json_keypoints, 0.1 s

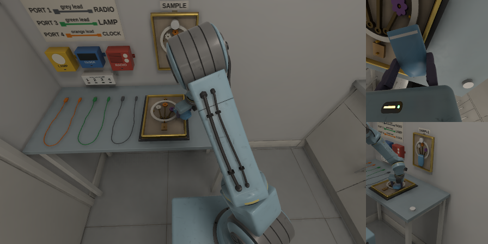R 564 128 73, 22 14 -97, 57 -82 1, 57. Camera 15 181 671, 62 -3 -78, -5 -100 0
{"arm": {"points": [537.2, 111.7, 189.2, 542.2, 159.7, 72.8, 585.6, 96.6, 73.9]}}

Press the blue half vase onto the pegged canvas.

{"arm": {"points": [509.6, 158.9, 187.9, 533.0, 199.6, 72.5, 554.9, 136.1, 74.0]}}
